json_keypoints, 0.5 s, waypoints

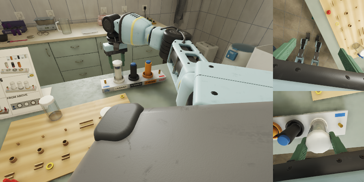R 452 -662 140, -1 0 -100, 70 72 -1, 55. L 430 -34 318, 0 0 -100, 0 -100 0, 110. Base. Head -70 40. Camera 128 -80 503, 26 -72 -64, -94 -34 0
{"right": {"points": [454.0, -662.3, 260.4, 426.1, -688.8, 140.7, 478.4, -635.1, 140.1]}, "left": {"points": [430.5, -34.1, 437.8, 430.4, -99.0, 317.8, 430.5, 31.0, 317.9]}, "base": [0.0, 0.0, 0.000], "head": [-1.221, 0.695]}

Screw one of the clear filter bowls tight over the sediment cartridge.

{"right": {"points": [454.8, -661.6, 258.7, 419.7, -661.7, 139.3, 486.1, -661.6, 138.2]}, "left": {"points": [430.1, -33.2, 438.7, 430.2, -98.3, 318.7, 430.2, 31.7, 318.7]}, "head": [-1.207, 0.696]}
